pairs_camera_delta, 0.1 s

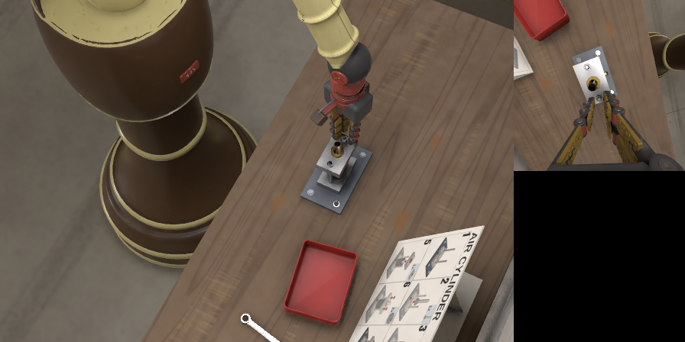R 192 -81 1832, 7 43 90, -70 -62 36, 18. Camera 1767, -8 -43 -90

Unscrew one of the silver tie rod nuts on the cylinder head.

position x=+2 y=+3 z=-2 rotation rx=+2.4 ry=+13.7 rz=+27.7
